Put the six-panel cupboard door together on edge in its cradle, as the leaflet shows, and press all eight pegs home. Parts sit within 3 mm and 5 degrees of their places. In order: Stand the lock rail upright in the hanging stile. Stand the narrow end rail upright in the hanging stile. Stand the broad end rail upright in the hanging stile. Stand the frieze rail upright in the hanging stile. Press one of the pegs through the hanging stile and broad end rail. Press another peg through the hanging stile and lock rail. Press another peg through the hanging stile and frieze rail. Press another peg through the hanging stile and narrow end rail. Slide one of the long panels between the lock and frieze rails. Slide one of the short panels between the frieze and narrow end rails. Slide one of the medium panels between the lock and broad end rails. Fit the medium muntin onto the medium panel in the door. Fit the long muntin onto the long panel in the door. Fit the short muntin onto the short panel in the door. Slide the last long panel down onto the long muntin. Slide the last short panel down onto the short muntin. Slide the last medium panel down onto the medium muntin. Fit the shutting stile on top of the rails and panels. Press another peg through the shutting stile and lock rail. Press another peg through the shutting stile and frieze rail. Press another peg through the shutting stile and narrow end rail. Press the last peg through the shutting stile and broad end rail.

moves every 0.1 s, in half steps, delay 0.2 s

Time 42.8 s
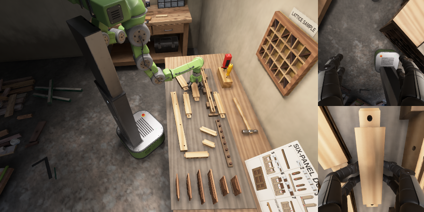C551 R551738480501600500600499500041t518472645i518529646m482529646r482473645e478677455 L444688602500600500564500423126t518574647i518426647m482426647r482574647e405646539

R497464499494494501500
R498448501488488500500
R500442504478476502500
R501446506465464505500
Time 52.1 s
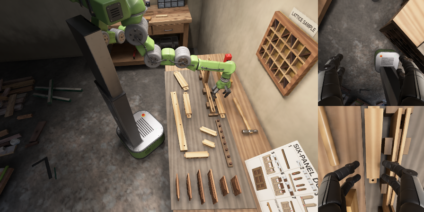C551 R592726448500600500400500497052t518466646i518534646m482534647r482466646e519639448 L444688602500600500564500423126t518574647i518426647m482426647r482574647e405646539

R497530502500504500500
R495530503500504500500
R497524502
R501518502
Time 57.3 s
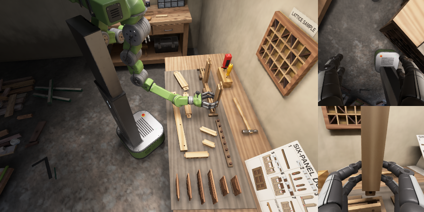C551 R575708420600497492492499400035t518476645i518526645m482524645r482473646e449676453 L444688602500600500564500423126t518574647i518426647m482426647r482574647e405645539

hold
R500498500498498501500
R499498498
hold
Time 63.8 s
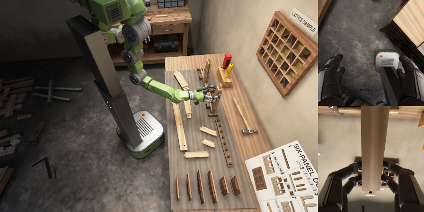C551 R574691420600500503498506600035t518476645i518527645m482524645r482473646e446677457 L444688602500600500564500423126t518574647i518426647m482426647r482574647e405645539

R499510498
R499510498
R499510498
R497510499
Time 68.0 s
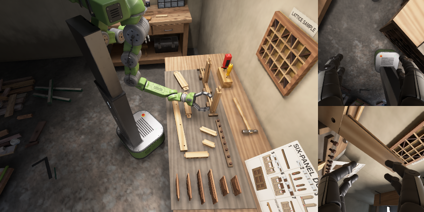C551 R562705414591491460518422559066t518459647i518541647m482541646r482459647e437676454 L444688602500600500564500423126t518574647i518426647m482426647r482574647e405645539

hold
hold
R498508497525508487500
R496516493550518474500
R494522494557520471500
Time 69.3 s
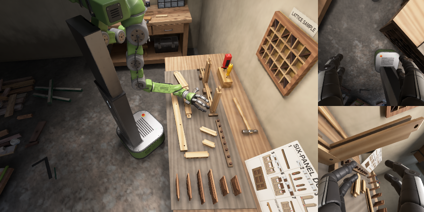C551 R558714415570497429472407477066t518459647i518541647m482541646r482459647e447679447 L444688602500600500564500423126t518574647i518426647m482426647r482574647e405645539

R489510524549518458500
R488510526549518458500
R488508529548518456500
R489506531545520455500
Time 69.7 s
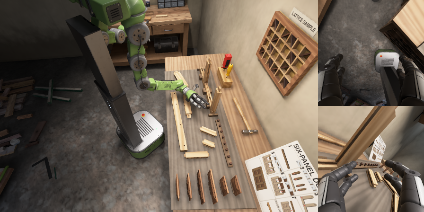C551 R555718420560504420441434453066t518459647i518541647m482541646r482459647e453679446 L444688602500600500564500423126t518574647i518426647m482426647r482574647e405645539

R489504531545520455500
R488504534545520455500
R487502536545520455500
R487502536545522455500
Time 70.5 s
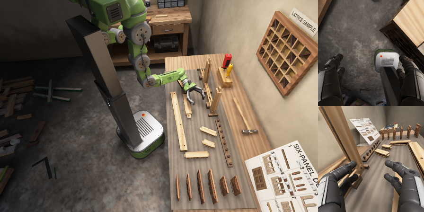C551 R549721435544528414411524462066t518459647i518541647m482541646r482459647e460679449 L444688602500600500564500423126t518574647i518426647m482426647r482574647e405645539

R485498540543528456500
R483500541543530459500
R486498542543530459500
R487498543544532461500
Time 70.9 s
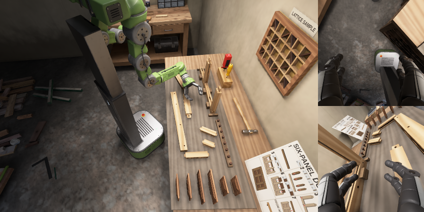C551 R546721445538542418421561494066t518459647i518541647m482541646r482459647e462679450 L444688602500600500564500423126t518574647i518426647m482426647r482574647e405645539

R484496543544534461500
R483496544543534463500
R484498543544536465500
R485498545544540468500
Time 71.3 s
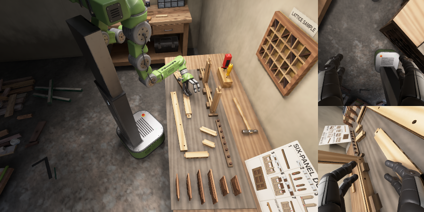C551 R543721455534557426446577534066t518459647i518541647m482541646r482459647e463679451 L444688602500600500564500423126t518574647i518426647m482426647r482574647e405645539

R485498547543540471500
R485496547543542471500
R484496546542544473500
R484498546543546478500
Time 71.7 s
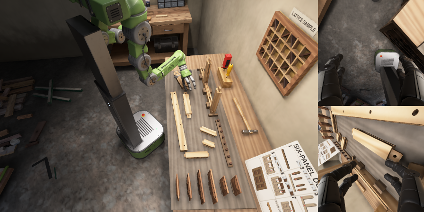C551 R539722466530572438481569570066t518459647i518541647m482541646r482459647e464679452 L444688602500600500564500423126t518574647i518426647m482426647r482574647e405645539

R482498547542548481500
R484498546542550483500
R484498546541552486500
R484498546540554489500
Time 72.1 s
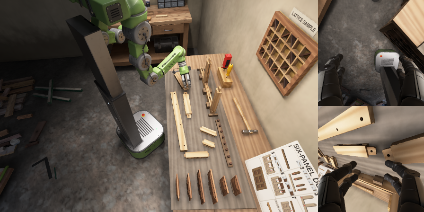C551 R535721477524585453520543588066t518459647i518541647m482541646r482459647e465679454 L444688602500600500564500423126t518574647i518426647m482426647r482574647e405645539

R484498546538554493500
R485498545537556498500
R487500543536558501500
R485502545533558503500
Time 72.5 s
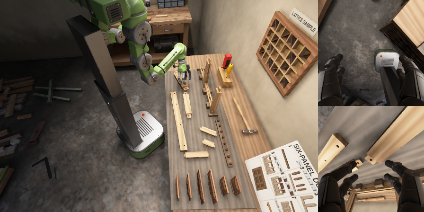C551 R532722488515595472558514580066t518459647i518541647m482541646r482459647e466679455 L444688602500600500564500423126t518574647i518426647m482426647r482574647e405645539

R484502546529558505500
R483508548526552507500
R482514551523544507500
R484516543515528505500
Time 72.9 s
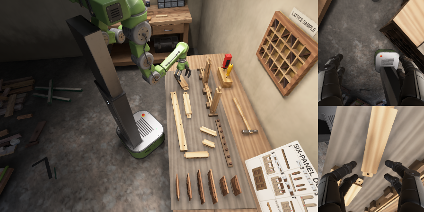C551 R528722499504599491587501549066t518459647i518541647m482541646r482459647e469679456 L444688602500600500564500423126t518574647i518426647m482426647r482574647e405645539

R489514531508514502500
R493508516
hold
R499500498501500502500
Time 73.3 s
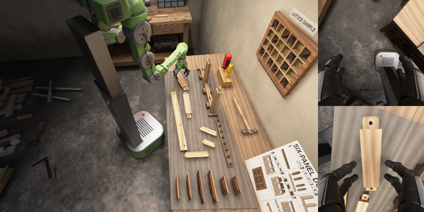C551 R525726508500600500595500532066t518459647i518541647m482541646r482459647e470679458 L444688602500600500564500423126t518574647i518426647m482426647r482574647e405645539

hold
hold
hold
hold
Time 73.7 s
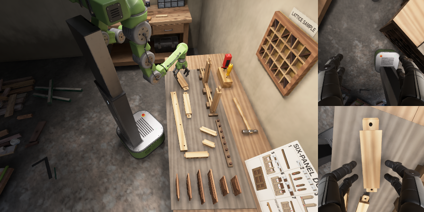C551 R525726509499600500595501532066t518459647i518541647m482541646r482459647e470679458 L444688602500600500564500423126t518574647i518426647m482426647r482574647e405645539

R499514498501500497500
R500532496
R500544496
R499548498500502500500
R499538498
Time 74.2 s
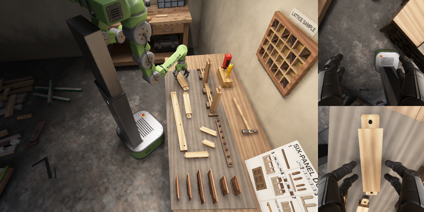C551 R526731508500600500595500532066t518459647i518541647m482541646r482459647e469679457 L444688602500600500564500423126t518574647i518426647m482426647r482574647e405645539

R499522498
R499510498
R499502498
hold
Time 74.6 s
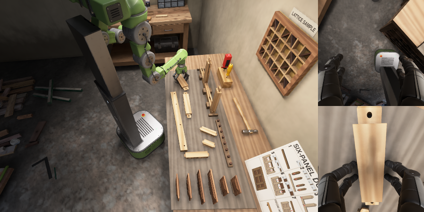C551 R526738508500600500595500531066t518459647i518541647m482541646r482459647e469679457 L444688602500600500564500423126t518574647i518426647m482426647r482574647e405645539

Rt500503500i500497500m500497500r500503500
Rt500508500i500492500m500492500r500508500
Rt500512500i500488500m500488500r500512500
Rt500504499i500494499m500494499r500506499
Rt500512497i500481495m500482496r500519495
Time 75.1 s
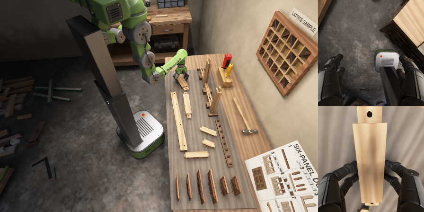C551 R526738508500600500595500531057t518464647i518537647m482537646r482463647e468679456 L444688602500600500564500423126t518574647i518426647m482426647r482574647e405645539

Rt500523493i500467489m500467489r500533489
Rt500529490i500460484m500460484r500540484
Rm500461485
Ri500462485m500462485
Rt500527491
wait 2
R499490498
R499482498
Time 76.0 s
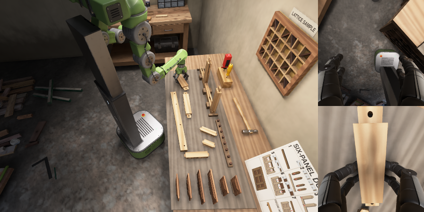C551 R526738508500600500595500531049t518468646i518532646m482532646r482467646e468679456 L444688602500600500564500423126t518574647i518426647m482426647r482574647e405645539

R500470500496494498500
R500460500490488499500
R504458502480476498500
R508462505469464500500
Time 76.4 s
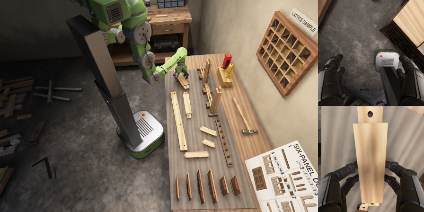C551 R526734508501600498594500534049t518468646i518532646m482532646r482467646e469679457 L444688602500600500564500423126t518574647i518426647m482426647r482574647e405645539

R509468506462456503500
R513470509457452503500
R513472509460454504500
R514476508461456506500
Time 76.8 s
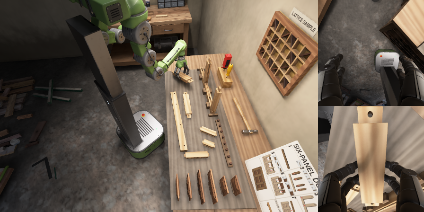C551 R527727508503598479584509554049t518468646i518532646m482532646r482467646e474677465 L444688602500600500564500423126t518574647i518426647m482426647r482574647e405645539

R516476507460456508500
R519472507459454509500
R519472507456452513500
R520472509456454516500
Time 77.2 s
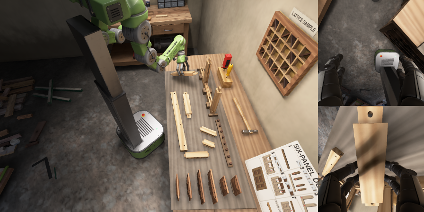C551 R532721510513586450557535574049t518468646i518532646m482532646r482467646e479671476 L444688603500600500564500423126t518574647i518426647m482426647r482574647e405645539

R522472510456454516500
R524472508457454518500
R524472508456454520500
R524472508456456520500
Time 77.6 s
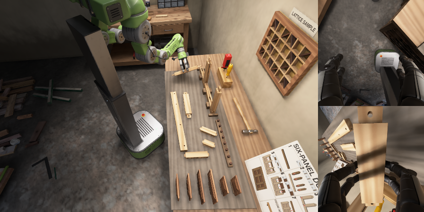C551 R536715511523569432528562573049t518468646i518532646m482532646r482467646e483662488 L444688603500600500564500423126t518574647i518426647m482426647r482574647e405645539

R524474508456458520500
R525474510454458521500
R526474512454458524500
R526476512454460524500
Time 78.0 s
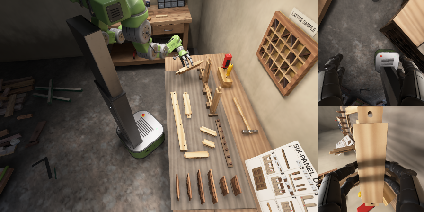C551 R543708514541546421490588547049t518468646i518532646m482532646r482467646e484657496 L444688603500600500564500423126t518574647i518426647m482426647r482574647e405645539

R528478511456460523500
R529478512457460525500
R527478514454460524500
R528478515453460523500
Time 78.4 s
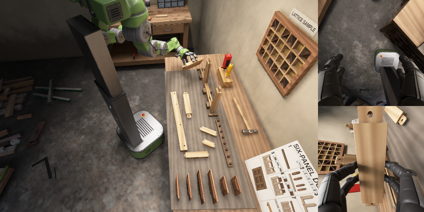C551 R549703517556530423467594512049t518468646i518532646m482532646r482467646e484654501 L444688603500600500564500423126t518574647i518426647m482426647r482574647e405645539

R528482515453460523500
R529484517453460523500
R531486519452460521500
R531488519451460519500
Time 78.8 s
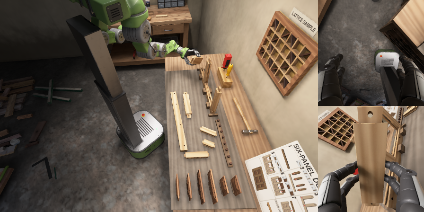C551 R557698522576515436452579461049t518468646i518532646m482532646r482467646e482655498 L444688603500600500564500423126t518574647i518426647m482426647r482574647e405645539

R529490517451460516500
R528492518450458515500
R528496518451458512500
R528500515451458509500
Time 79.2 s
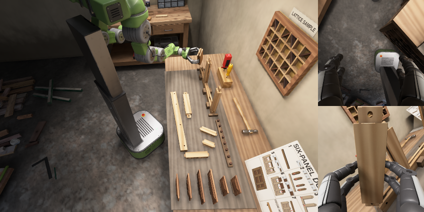C551 R564696527589507455458554427049t518468646i518532646m482532646r482467646e479660491 L444688603500600500564500423126t518574647i518426647m482426647r482574647e405645539

R526504512451460505500
R521508508452460502500
R515510505462466500500
R510508501476478499500
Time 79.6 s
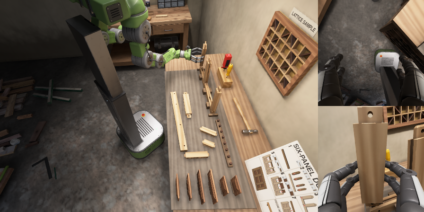C551 R571697532599502486486513402049t518468646i518532646m482532646r482467646e476664480 L444688602500600500564500423126t518574647i518426647m482426647r482574647e405645539

R506502499487488499500
hold
R499498498500498500500
R498498497
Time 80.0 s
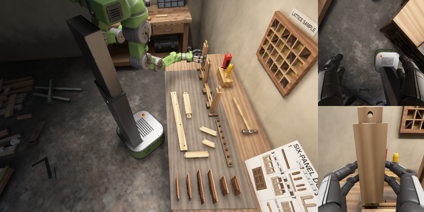C551 R573698533600501500500496400049t518468646i518532646m482532646r482467646e475666473 L444688602500600500564500423126t518574647i518426647m482426647r482574647e405645539

hold
hold
hold
R501504497503500498500
R502510499506502499500
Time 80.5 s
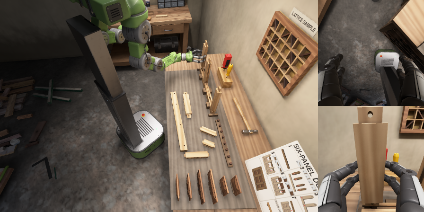C551 R573698533600501501501496400049t518468646i518532646m482532646r482467646e474666472 L444688602500600500564500423126t518574647i518426647m482426647r482574647e405645539

R499516498
R499518498503500501500
R499526498
R499528498
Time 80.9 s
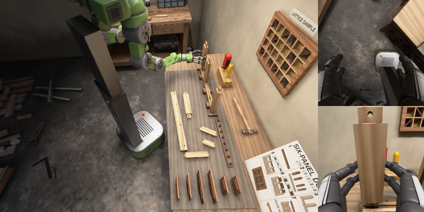C551 R573701533600500500500499400049t518468646i518532646m482532646r482467646e475666474 L444688602500600500564500423126t518574647i518426647m482426647r482574647e405645539

R498528497
R499520498
R499512498
hold
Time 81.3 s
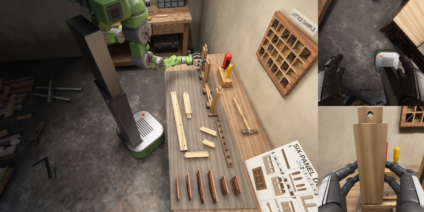C551 R573707533600500500500499400049t518468646i518532646m482532646r482467646e477667476 L444688602500600500564500423126t518574647i518426647m482426647r482574647e405645539

hold
hold
Rt500521494i500471491m500470490r500530490
Rt500507498i500489498m500489498r500511498
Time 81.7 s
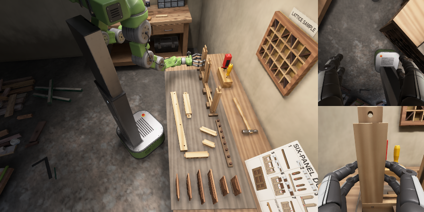C551 R573708533600500500500499400049t518468646i518532646m482532646r482467646e477667477 L444688602500600500564500423126t518574647i518426647m482426647r482574647e405645539

Rt500499500i500500501m500500501r500499500
Rt500499500i500501500m500501500r500499500
Rt500499500i500501500m500501500r500499500
Rt500498500i500501500m500501500r500499500
Rt500495500i500505500m500505500r500495500
Rt500494500i500506500m500506500r500494500
Rt500496500r500496500
Ri500502500m500502500
R496498498
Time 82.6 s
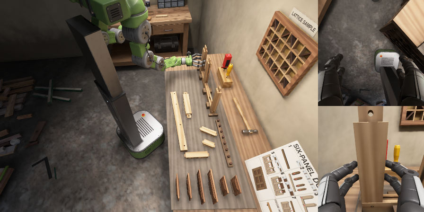C551 R573709533600500500500499400062t519461646i518539646m482538646r482461646e477667477 L444688603500600500564500423126t518574647i518426647m482426647r482574647e405645539

R489498497
R477498498503502501500
R465498496508506505500
R454500494512512511500t500503500i500497500m500497500r500503500
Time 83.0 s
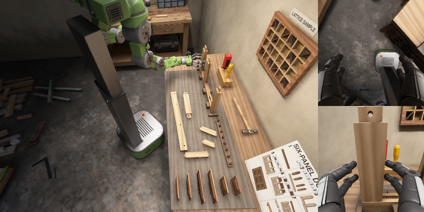C551 R573709533600500500500499400065t519459646i518541646m482540646r482460646e477667477 L444688603500600500564500423126t518574647i518426647m482426647r482574647e405645539

R454502491520522521500t500505500i500495500m500495500r500505500
R458508489530530529500i500495500
R460514485534534535500t500500501i500499500m500499500r500501500
R462518481536538539500t500507500i500489499m500489499r500511499
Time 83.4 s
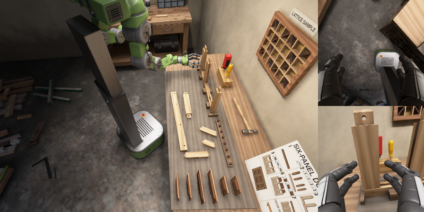C551 R564709532599510491490508401061t519462646i518539646m482538646r482462646e473666476 L444688602500600500564500423126t518574647i518426647m482426647r482574647e405645539

R461518480538540538500t500502500i500498500m500498500r500502500
R459518476538540538500t500507499i500490499m500490499r500510499
R460518473539538539500t500499501i500503501m500503501r500497501
R461516475539538539500t500499501
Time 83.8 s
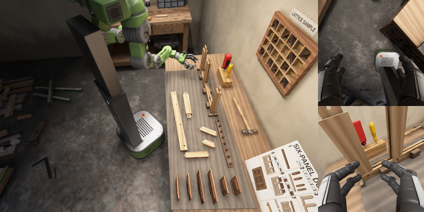C551 R556713529590536474464525410050t519466646i518532646m482532646r482468646e472663478 L444688603500600500564500423126t518574647i518426647m482426647r482574647e405645539

R461516475536540539500
R462516474537540540500t500499500i500502500m500502500
R464514473539540539500
R464514473538540538500
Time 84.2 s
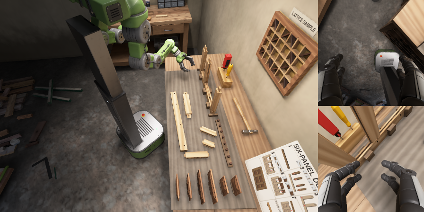C551 R545719523562571467429533437051t519467647i518533647m482533647r482467647e473661475 L444688602500600500564500423126t518574647i518426647m482426647r482574647e405645539

R465514475538538538500
R469512477538538538500
R475512478535536537500
R481510481533534534500
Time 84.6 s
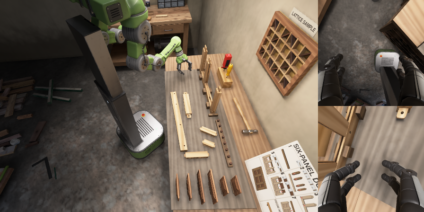C551 R536723518530593477408523470052t519466647i518534647m482534647r482466647e473661468 L444688603500600500564500423126t518574647i518426647m482426647r482574647e405645539

R487508487525526525500
R493506493515516517500
R495502496508508509500
R499500498
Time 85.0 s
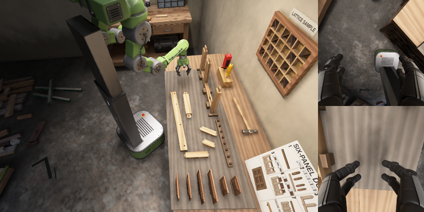C551 R531725515504600497400504497052t519466647i518534647m482534647r482466647e474663462 L444688602500600500564500423126t518574647i518426647m482426647r482574647e405645539

hold
hold
hold
hold
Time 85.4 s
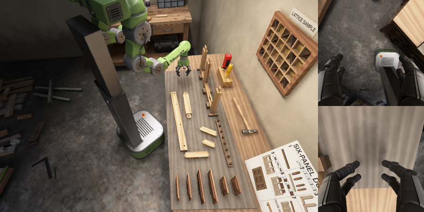C551 R530726515500600500400500500052t519466647i518534647m482534647r482466647e474663462 L444688602500600500564500423126t518574647i518426647m482426647r482574647e405645539

hold
R500500496
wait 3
B498498500
B493492500
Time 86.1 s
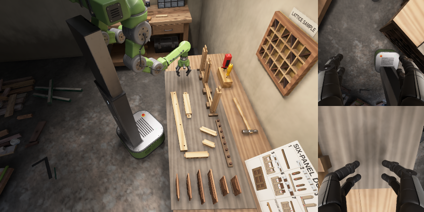C551 R530726514500600500400500500052t519466647i518534647m482534647r482466647e474663462 L444688602500600500564500423126t518574647i518426647m482426647r482574647e405645539

R499498498 B486483500
B479473500
B473465501
B468459501
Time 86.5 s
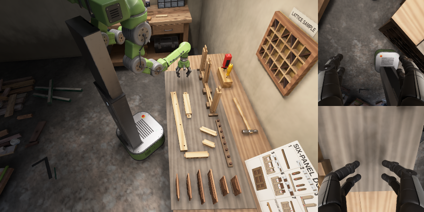C551 R530726509500600499400500500052t519466647i518534647m482534647r482466647e474663457 L444689597500600499564499423126t518574647i518426647m482426647r482574647e405645534

B464454501
B461451500
B459450500
B460450501
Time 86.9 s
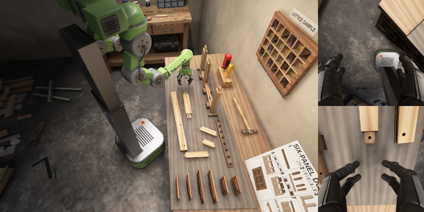C551 R531726484500600500400500500052t519466647i518534647m482534647r482466647e475663435 L445688572500600500564500423126t518574647i518426647m482426647r482574647e406645512

B462451501
B465455501
B469461500
B474468500
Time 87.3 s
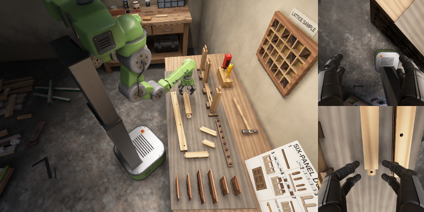C551 R532726457500600500400500500052t519466647i518534647m482534647r482466647e476663407 L445688544500600500564500424126t518574647i518426647m482426647r482574647e407645484

B480476500
B488484501
B495493500
hold
